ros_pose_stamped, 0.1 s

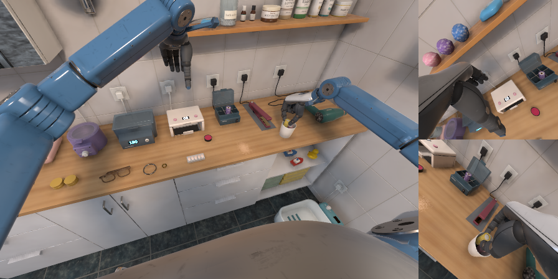R 705 -639 109, -1 -1 -100, 98 17 -1, 9, tips 22 45 176, 23 85 177, 9 64 89, -15 60 80, -31 59 73. L 825 -119 374, 0 0 -100, -100 0 0, 136, tips 22 15 175, 30 -149 177, 6 -149 178, -18 -150 173, -40 -147 146. Camera 137 -28 692, 67 -19 -72, -28 -96 0
right_pose: {position: {x: 0.7054, y: -0.6395, z: 0.1089}, orientation: {x: -0.643, y: -0.766, z: 0.005, w: 0.000}}
right_gripper: {position: 0.0085}
right_thumb: {thumb_x: 0.0220, thumb_y: 0.0447, thumb_z: 0.1762}
right_index: {index_x: 0.0228, index_y: 0.0855, index_z: 0.1774}
right_middle: {middle_x: 0.0094, middle_y: 0.0636, middle_z: 0.0888}
right_ring: {ring_x: -0.0146, ring_y: 0.0602, ring_z: 0.0799}
right_little: {little_x: -0.0311, little_y: 0.0594, little_z: 0.0727}
left_pose: {position: {x: 0.8252, y: -0.1186, z: 0.3737}, orientation: {x: 0.707, y: -0.707, z: -0.001, w: 0.000}}
left_gripper: {position: 0.1363}
left_thumb: {thumb_x: 0.0215, thumb_y: 0.0155, thumb_z: 0.1753}
left_index: {index_x: 0.0299, index_y: -0.1486, index_z: 0.1769}
left_middle: {middle_x: 0.0057, middle_y: -0.1491, middle_z: 0.1779}
left_ring: {ring_x: -0.0177, ring_y: -0.1499, ring_z: 0.1726}
left_little: {little_x: -0.0398, little_y: -0.1471, little_z: 0.1458}

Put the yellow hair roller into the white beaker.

right_pose: {position: {x: 0.7050, y: -0.6401, z: 0.1043}, orientation: {x: -0.643, y: -0.766, z: 0.004, w: -0.001}}
right_gripper: {position: 0.0000}
right_thumb: {thumb_x: 0.0227, thumb_y: 0.0559, thumb_z: 0.1733}
right_index: {index_x: 0.0240, index_y: 0.0759, index_z: 0.1746}
right_middle: {middle_x: 0.0093, middle_y: 0.0636, middle_z: 0.0887}
right_ring: {ring_x: -0.0148, ring_y: 0.0598, ring_z: 0.0803}
right_little: {little_x: -0.0304, little_y: 0.0589, little_z: 0.0731}
left_pose: {position: {x: 0.8254, y: -0.1186, z: 0.3736}, orientation: {x: 0.707, y: -0.707, z: -0.001, w: 0.001}}
